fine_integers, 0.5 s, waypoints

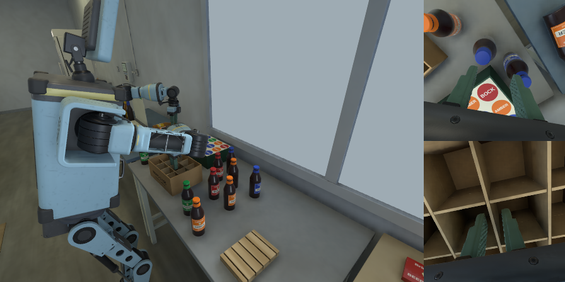R 372 30 843, 1 0 -100, -6 100 0, 22. L 529 298 996, -5 7 -100, 76 65 1, 47. Base. Camera -25 -883 1444, 54 73 -42, 80 -60 -3
37241,3017,84342,-969,31333,14,2180,52857,29785,99589,-12797,-27810,-657,4691,0,0,0

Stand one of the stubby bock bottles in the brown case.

38026,322,93778,-754,31454,-35,4478,52849,29777,99581,-12799,-27808,-658,4691,-15,3,-1
